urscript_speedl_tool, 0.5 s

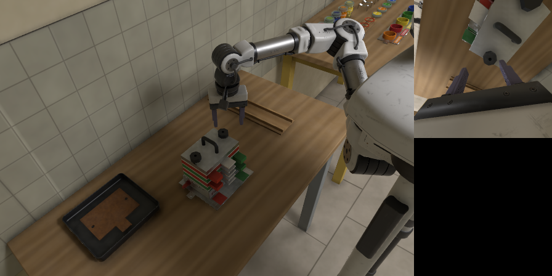R 21 655 733, 0 100 0, -100 0 -6, 70. Base. Camera 856, -5 70 71, 100 7 0

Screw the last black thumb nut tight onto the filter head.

speedl(in_tool([-0.041, -0.177, -0.049, 0.00, 0.00, 0.00]), a=5)
rq_move(92)
set_base([0.000, 0.000, 0.000])
